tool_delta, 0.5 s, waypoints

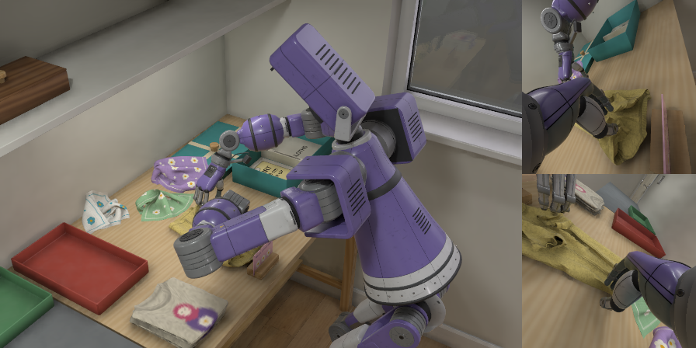R -164 1244 1687, 0 100 0, -69 0 -73, 26, tips 15 26 124, 21 67 125, 4 67 125, -13 68 122. L -70 1211 1478, 0 100 0, 9 0 -100, 26, tips 15 -26 124, 21 -67 125, 4 -68 125, -13 -68 121. Base. Camera 1281, 0 55 83, 100 0 0

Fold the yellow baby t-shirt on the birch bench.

R500499520500500499501t500500500i500500500m500500500r500500500 L494509503500500479501t500501500i500499500m500500500r500500500 B500500500
